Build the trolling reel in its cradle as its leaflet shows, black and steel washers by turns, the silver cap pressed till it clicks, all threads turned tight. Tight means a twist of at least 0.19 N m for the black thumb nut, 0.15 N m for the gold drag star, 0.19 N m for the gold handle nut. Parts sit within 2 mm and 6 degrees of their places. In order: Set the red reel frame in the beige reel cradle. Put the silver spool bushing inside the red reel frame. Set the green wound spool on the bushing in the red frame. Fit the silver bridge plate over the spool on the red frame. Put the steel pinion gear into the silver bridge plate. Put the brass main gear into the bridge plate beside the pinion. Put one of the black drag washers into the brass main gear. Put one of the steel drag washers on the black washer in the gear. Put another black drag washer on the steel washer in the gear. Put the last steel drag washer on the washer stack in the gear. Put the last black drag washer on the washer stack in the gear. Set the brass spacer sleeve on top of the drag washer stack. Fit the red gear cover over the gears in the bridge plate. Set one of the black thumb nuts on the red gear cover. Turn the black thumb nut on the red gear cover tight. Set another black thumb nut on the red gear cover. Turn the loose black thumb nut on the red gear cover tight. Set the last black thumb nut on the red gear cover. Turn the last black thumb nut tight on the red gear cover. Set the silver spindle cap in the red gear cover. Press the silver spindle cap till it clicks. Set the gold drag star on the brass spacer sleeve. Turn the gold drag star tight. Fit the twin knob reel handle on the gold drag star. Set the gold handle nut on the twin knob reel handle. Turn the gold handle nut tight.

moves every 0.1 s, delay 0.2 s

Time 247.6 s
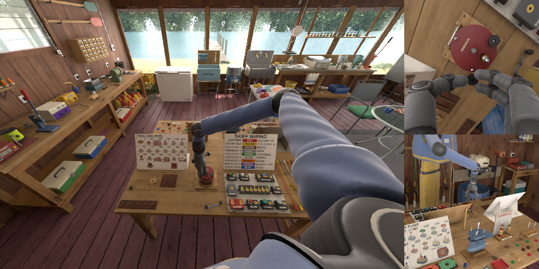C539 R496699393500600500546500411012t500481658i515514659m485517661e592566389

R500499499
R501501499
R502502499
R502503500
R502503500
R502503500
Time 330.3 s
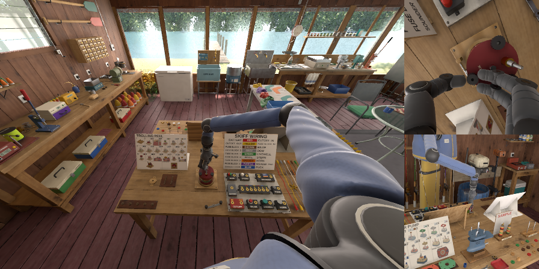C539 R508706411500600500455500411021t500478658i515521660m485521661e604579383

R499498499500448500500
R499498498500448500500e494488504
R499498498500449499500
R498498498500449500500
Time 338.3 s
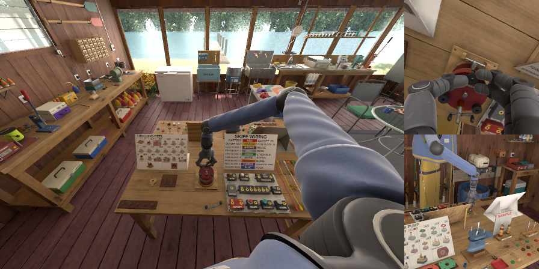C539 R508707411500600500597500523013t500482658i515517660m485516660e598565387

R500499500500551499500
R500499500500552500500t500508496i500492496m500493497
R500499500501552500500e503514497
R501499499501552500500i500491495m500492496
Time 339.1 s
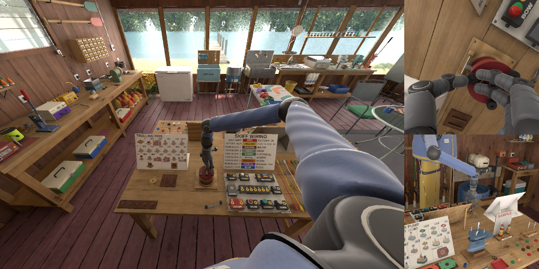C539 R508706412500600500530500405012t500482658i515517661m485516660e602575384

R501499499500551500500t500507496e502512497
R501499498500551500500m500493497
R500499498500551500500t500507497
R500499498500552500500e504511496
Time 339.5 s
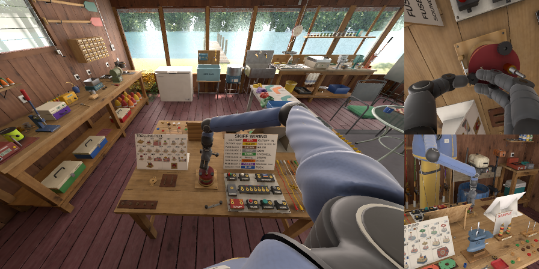C539 R508706412500600500458500409012t500482658i515517661m485516660e604579383

R500499498500552500500
R500499498500551500500
R500499498500550500500e502510497
R500499498500550500500t500506497i500493497
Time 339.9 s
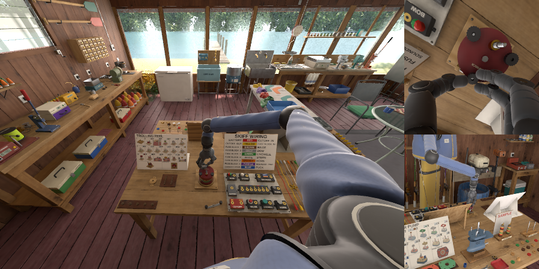C539 R509706411500600500407500463012t500482658i515517661m485516660e605584381

R499499498500550500500
R499499498500549500500
R499500498500549500500t500504498i500496498m500496498e502508497
R499500498501549500500t500501500i500499500m500499500
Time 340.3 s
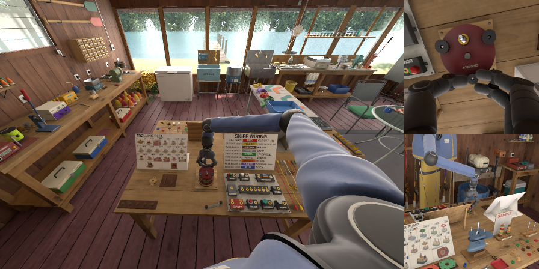C539 R509706411500600500406500534012t500482658i515517661m485516660e606588380

R499499499501543500500t500499500i500501500m500501500
R499499499500509500500t500497500i500503500m500503500
R500500499500473500500t500496500i500505500m500505500
R500499499500454500500e499491503
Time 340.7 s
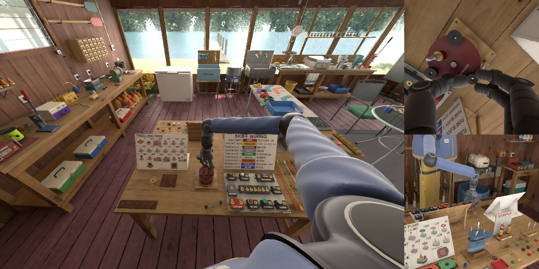C539 R508706411500600501448500585013t500482658i515517661m485516660e606591379

R500498499500451500500
R499497500500451500500
R500498499500451500500i500500499e498491503
R499498499500450500500
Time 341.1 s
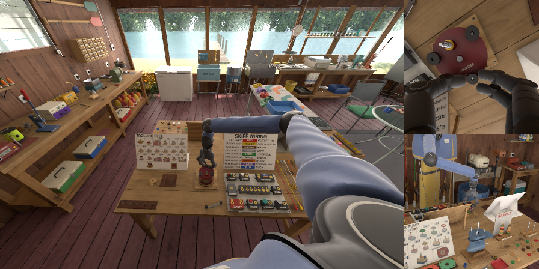C539 R508706411500600500413500549021t500478658i515522661m485521660e606588380

R499499499500450500500i500499499
R499499499500451500500
R499498500500450500500e496490504
R499498499500450500500
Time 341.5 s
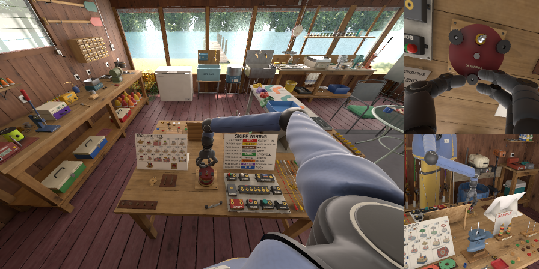C539 R509707411500600500402500479021t500477658i515521660m485521660e605585381

R499498499501449500500
R499498499501449500500e497491503
R499498499500448500500
R498498499500448499500
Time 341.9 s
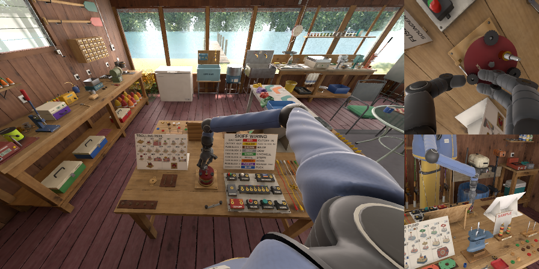C539 R508706411500600500441500420021t500477658i515521660m485521660e604581382

R499499498500449499500e494490504
R498498499500449500500
R499498499500449500500
R500498498500448500500e496489503
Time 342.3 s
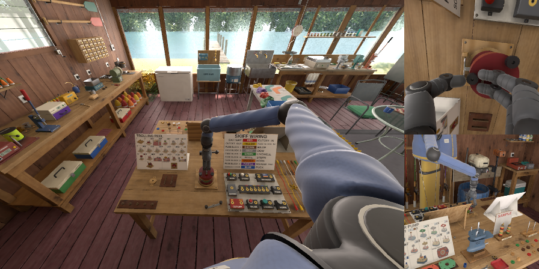C539 R508706411500600500511500401021t500477658i515521660m485521660e602576384

R499498498500449500500
R499499498500449500500
R499499498500448500500e493488504
R499498498500448500500
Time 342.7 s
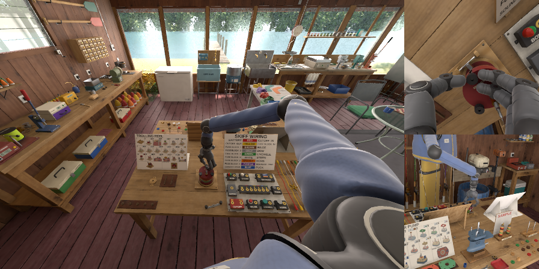C539 R508706411500600500576500435021t500477658i515521660m485521660e600571385

R499497498501449500500
R499498498500449500500t500505500i500495500m500495500
R500498498500449500500e494486503
R500499498500455500500i500495500m500495500
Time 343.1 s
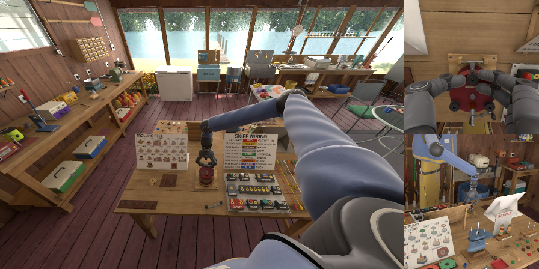C539 R508706411500600500600500503021t500477658i515521660m485521660e598566387

R500498498500473500500t500500499i500499499m500499499
Rt500501498m500498498
Rt500503498i500497498m500497498
hold
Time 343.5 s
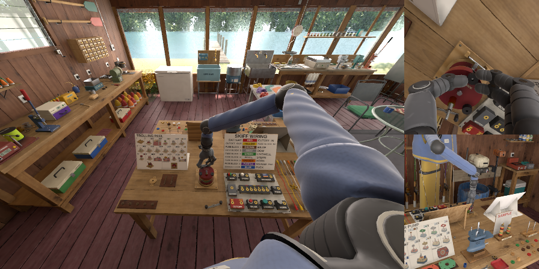C539 R508706411500600500580500559013t500481658i515517660m485517661e596561388

R499498499500506500500t500504499i500496499m500496499
R499498499500525500500
R499499500500543500500t500505498i500495498m500495498
R499499500500550500500t500506498m500494497
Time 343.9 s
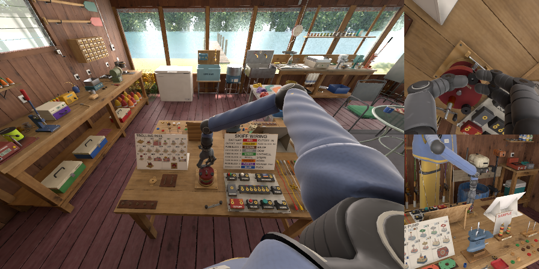C539 R508706411500600500582500558013t500482658i515517660m485517660e596561388

R499499500500551500500i500494497e505515497
R500499500500552500500t500506497m500493496
R500499499500552500500t500507497i500493497m500492496
R500499499501552500500i500493496e504513497
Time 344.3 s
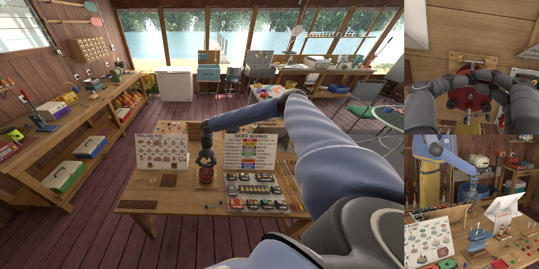C539 R508706411500600500600500495013t500482658i515517660m485517661e598567387

R500499499500551499500i500493497m500493497
R500499499500551500500t500503499i500497499m500497499
R500499499500550500500t500499500i500501500m500501500
R499501499500530500500t500498500i500502500m500502500
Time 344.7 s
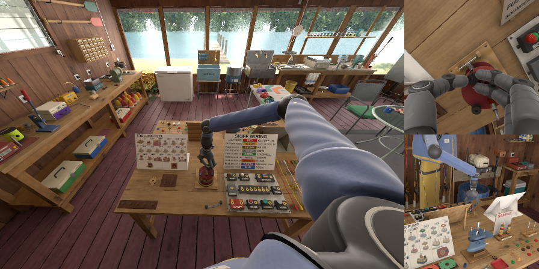C539 R508706411500600500570500429012t500482658i515517660m485517661e601572385

R497502498500501500500t500500501i500498499m500499499e497501501
R496502497500481500500t500501500i500499500
R497501497500476500500t500507497i500495498m500493497
R497501498500482500500t500514492i500489495m500489494
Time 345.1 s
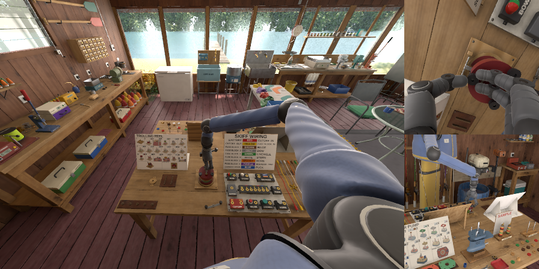C539 R508707412500600500535500406014t500481658i515517660m485518661e601575384

R498500498500491500500t500517490i500485493m500487493
hold
hold
R498500498501502500500
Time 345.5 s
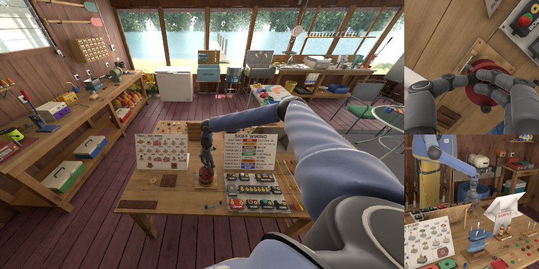C539 R508707412500600500556500417013t500482658i515518660m485516660e601574385

R498500498501505500500
R498501498500509500500
R498501498500512500500
R498500498500514500500
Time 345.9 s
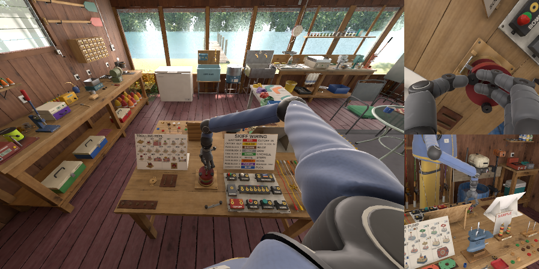C539 R507707412500600500553500415012t500482658i515518660m485516660e601574385

R498500498500515500500
R498501499500515500500
R498500499501515500500e502503499
R498500499501516500500
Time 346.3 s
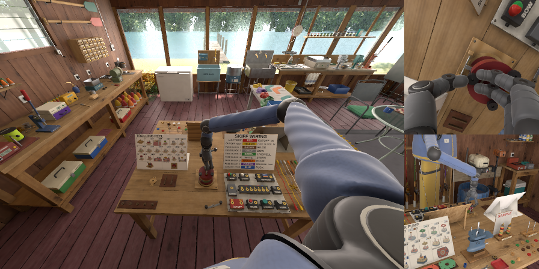C539 R508707412500600500536500407012t500482658i515518660m485516660e601576385

R498501499500516500500
R498501499500516501500
R498500499500515501500
R498500499500515500500
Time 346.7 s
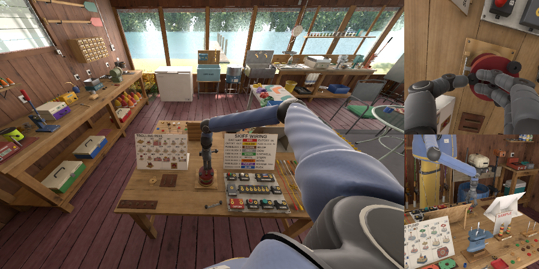C539 R508707412501600500514500401012t500482658i515518660m485516660e601576385

R498501499500515500500
R498500499501512500500
R498500499501508500500
R498501499500506500500
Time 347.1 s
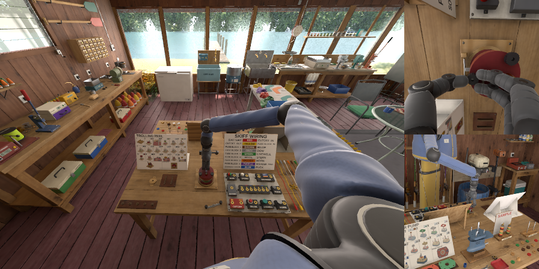C539 R508707412500600500492500400012t500482658i515518660m485516660e602578384

R498501499500505500500
R498500499501505500500
R498500499501505500500
R498501500500505500500e500500500
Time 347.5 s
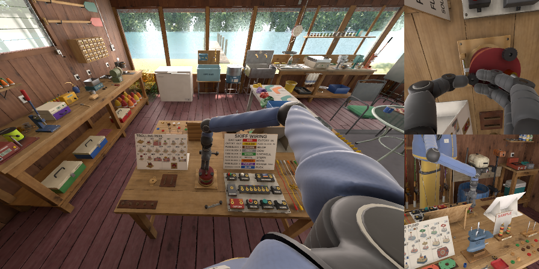C539 R508707412500600500482500402012t500482658i515518660m485516660e602579384

R498501500500505500500e500500500
R498500500500506500500e499501500
R498501499501506500500
R498501500501505500500
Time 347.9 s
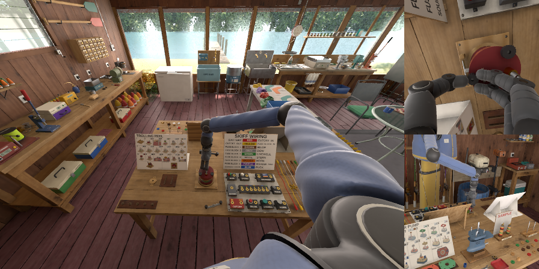C539 R508707412500600500475500403012t500482658i515518660m485516660e602579384

R498501499500505500500
R499499499500500500500
hold
R499499499
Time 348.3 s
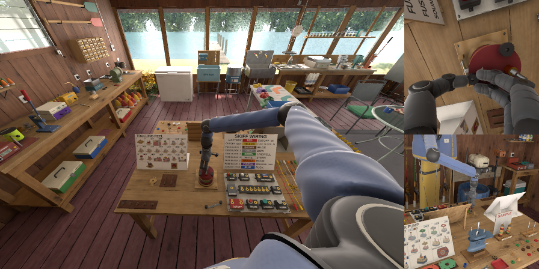C539 R508707412500600500468500405012t500482658i515518660m485516660e602579384

hold
hold
R499500499501503500500
R498501500501506500500
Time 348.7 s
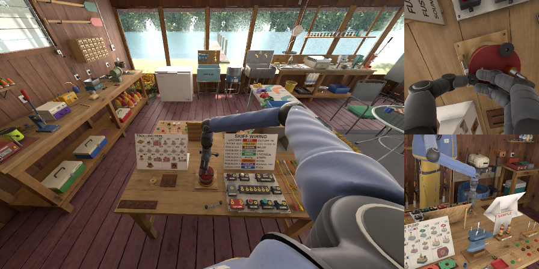C539 R508707412500600500469500405012t500482658i515518660m485516660e603579383

R498501500501505500500
hold
R498501500500501500500
hold
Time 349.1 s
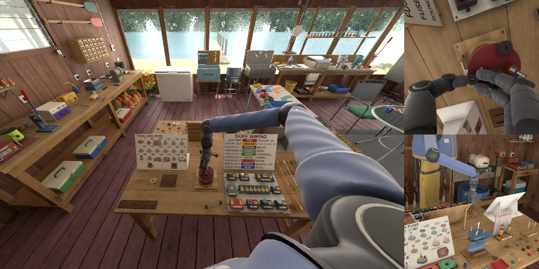C539 R508707412500600500464500407012t500482658i515518660m485516660e603580384

hold
Rt500512493i500489495m500490495
R498500500t500504498i500496499m500496499
Rt500499500i500501500m500501500
R498499500t500498500i500502500m500502500
Rt500496500i500504500m500504500
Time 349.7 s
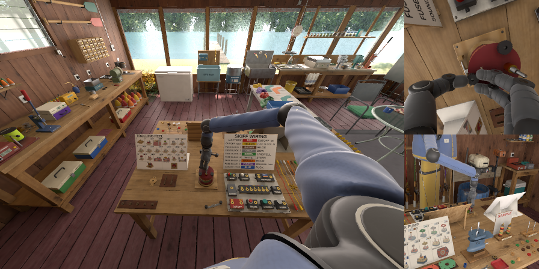C539 R508707412500600500463500407012t500482658i515518660m485516660e603580384

R498497499t500495500i500505500m500505500
R498493499i500506500m500505500
R500489499i500502501m500502500
R504487500500502500500
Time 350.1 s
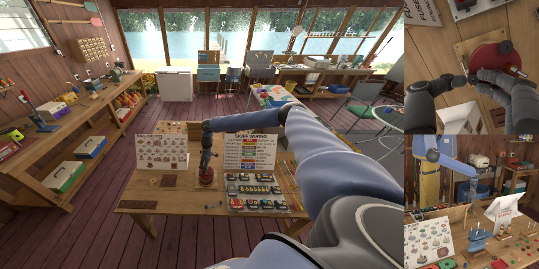C539 R508707412500600500463500407019t500478658i515520660m485520660e603580383

R508486501500504500500t500500501i500498500
R517482505500509500500
R527477510500514500500
R538470517500521500500e529484489
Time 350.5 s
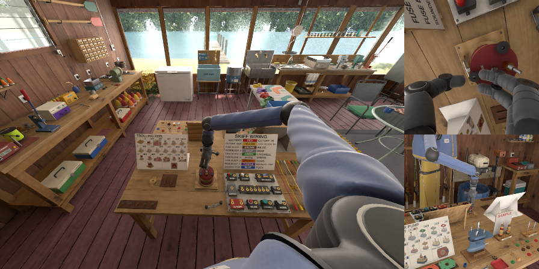C539 R510702412500600500460500408024t500476658i515522660m485522660e606578383

R544464522500526500500
R547461528500528500500
R546461532500529500500
R543462536498529499500
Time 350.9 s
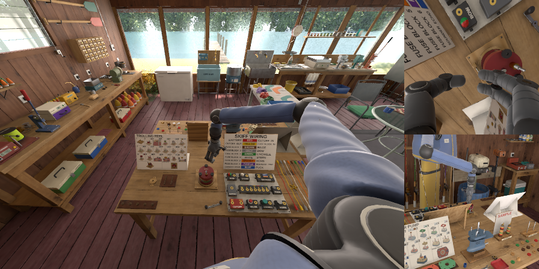C539 R524691419500600501436500423023t500477659i515522660m485522660e618571378

R540461539497529499500e510484495
R537461541496527499500e502484499
R535461541496524499500e496484503
R529465538496519499500e488476508
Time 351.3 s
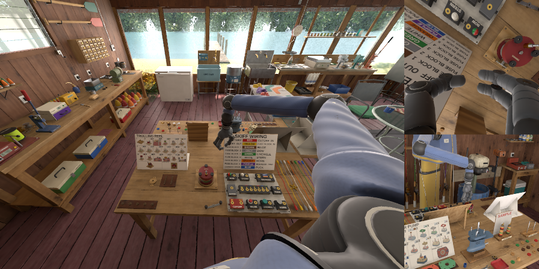C539 R542675435499600498410498456023t500477659i515522660m485522660e626565374

R522472535497515499500e482467512
R515478534498512499500e476466514
R513488533499511498500e472476515
R511498534499510498500e467492517
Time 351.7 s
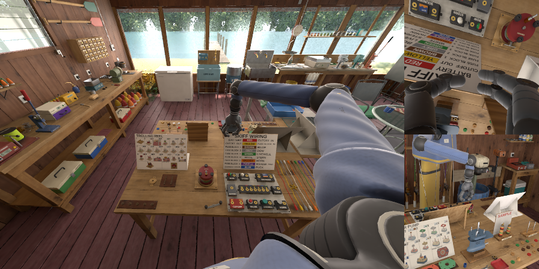C539 R554662451497600493401496484023t500477659i515522660m485522660e623554375

R510505535499509499500e463502518
R508514531499506499500
R507519526499503499500
R506527520499498500500
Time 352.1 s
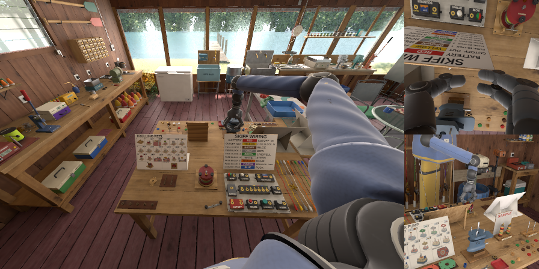C539 R559660466497599490400497499023t500477659i515522660m485522660e612548381

R506537517500493500500
R509549517500487501500
R512557518500482502500
R515556517501479503500
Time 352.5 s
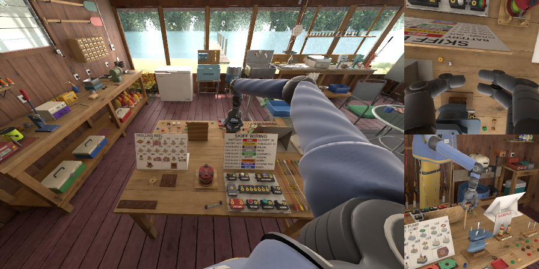C539 R562671476497599487400497498023t500477659i515522660m485522660e598554387

R517549513501479502500
R518540508502482501500e443549503
R517535502502485501500e457545497
R521532493502488501500e483536495
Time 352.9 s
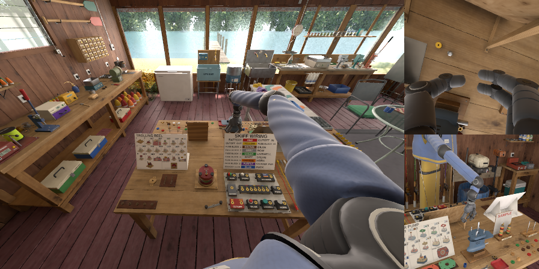C539 R569693484496599485404492472023t500477659i515522660m485522660e577572391

R525536483502491501500
R530536478502493501500
R533534474501494500500
R526526478501495500500
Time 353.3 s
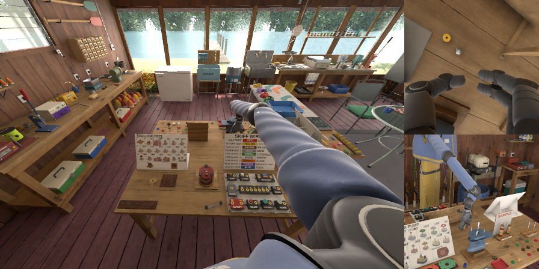C539 R577708485497599486411491455023t500477659i515522660m485522660e572584389

R518517483501496501500
R509507489
R504501493500499500500
hold
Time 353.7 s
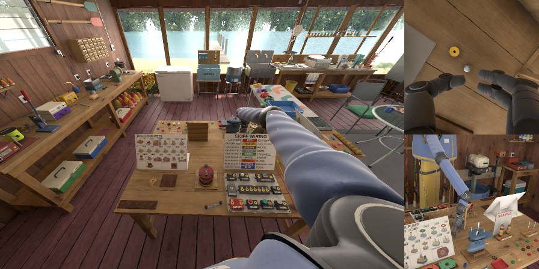C539 R588721478497599487415490448023t500477659i515522660m485522660e584587387

hold
hold
hold
hold
